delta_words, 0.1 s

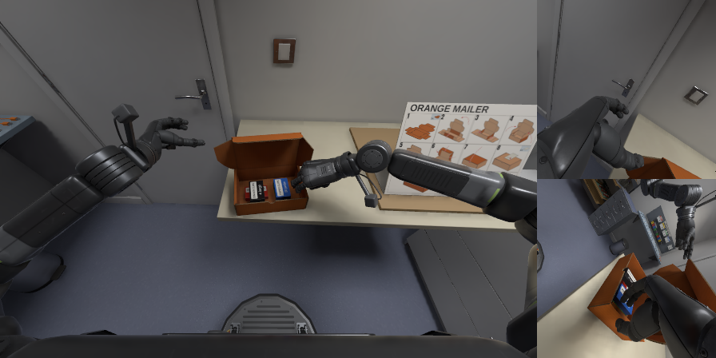R 119 482 367, -15 92 36, -98 -10 -16, 29, tips 15 25 124, 23 69 126, 6 69 125, -10 40 66, -21 39 60. L -211 316 426, 66 45 61, 65 6 -75, 78, tips 15 0 125, 23 -93 125, 6 -93 125, -10 -40 66, -21 -39 60. Base. Camera 1446, 0 77 64, 100 0 0

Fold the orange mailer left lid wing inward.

R left 1 down 24 away 10 tipaway 0 open 1t500500501i500500500m500500500r500500500l500500501 L right 18 down 25 near 10 tipaway 4 ccw 6 tipright 6t500500500i500500500m500500500r500500500l499500500 B500500500
